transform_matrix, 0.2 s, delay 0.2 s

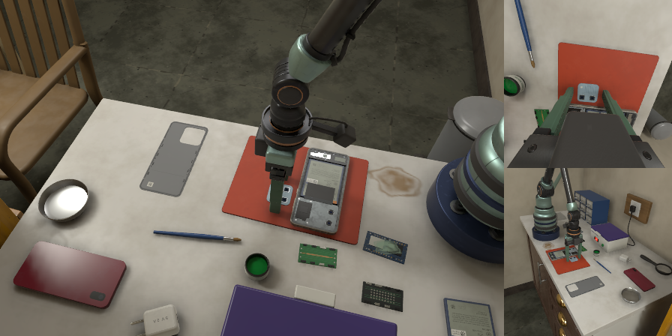R 266 -202 15, 0 0 -100, -70 -71 0, 56. Camera 504 103 582, -31 -52 -80, -86 51 0
matrix: 0.711 -0.703 0.003 0.266 -0.703 -0.711 -0.002 -0.202 0.004 0.000 -1.000 0.015; gripper: 0.056

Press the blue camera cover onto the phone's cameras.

matrix: 0.711 -0.703 0.003 0.266 -0.703 -0.711 -0.002 -0.202 0.004 -0.001 -1.000 0.012; gripper: 0.037
